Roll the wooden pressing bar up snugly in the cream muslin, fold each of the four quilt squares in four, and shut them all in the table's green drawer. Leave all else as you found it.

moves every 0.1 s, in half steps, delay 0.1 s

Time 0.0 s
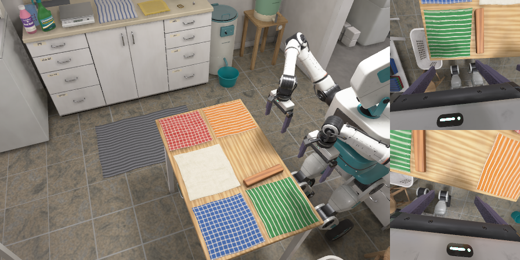C548 R600773513500600500459500591128e626701583 L619758432500600500458500591128e681703391

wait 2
R502500498498504498500
R506500492492508496500
R508498488488514496500e510502514
R510498484484520494500e516498516
R514494476478526490500e516502522
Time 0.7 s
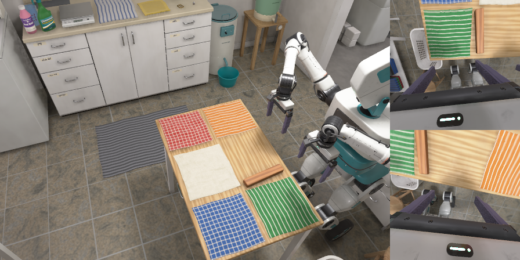C548 R601773510503600491468509594128e627701586 L619758432500600500458500591128e681703391

R516490470474530486500e518506526
R516486464468536484500e520510530
R514478458464542480500e524512536
R510468452460548476500e524516538
R506456448456554470500e526520540
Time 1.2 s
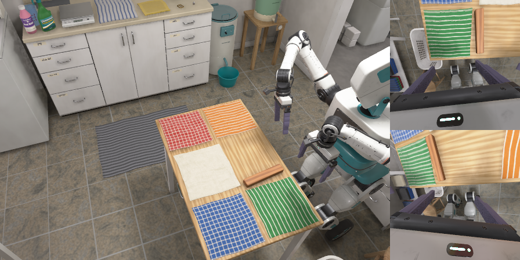C548 R605768500510591459507541591128e633704594 L619758432500600500459500591128e681703391

R500444446450558464500e528526542
R490430448446560458500e528532544
R478418452442562450500e526538544
R466408458440564442500e524542542
R452400472436566434500e522548540
